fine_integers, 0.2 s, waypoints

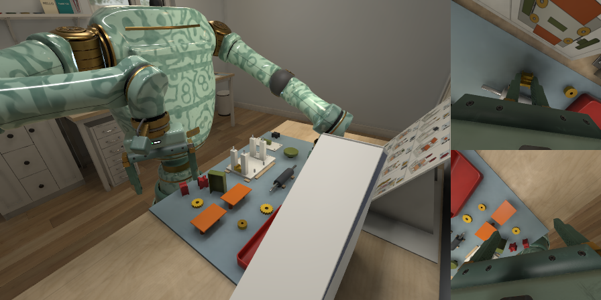R 351 -241 171, 1 1 -100, -50 -87 -1, 110. L 571 112 27, 1 1 -100, 26 -97 -1, 21. Base. Camera 712 -423 450, -61 63 -49, 74 67 -7
35056,-24100,17130,-30229,8095,-44,11000,57124,11188,2746,-31053,-4068,-163,2148,0,0,0

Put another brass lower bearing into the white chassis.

35047,-24102,17133,-30228,8094,-47,11000,57071,11201,5190,-31058,-4073,-181,48,-8,-14,-3
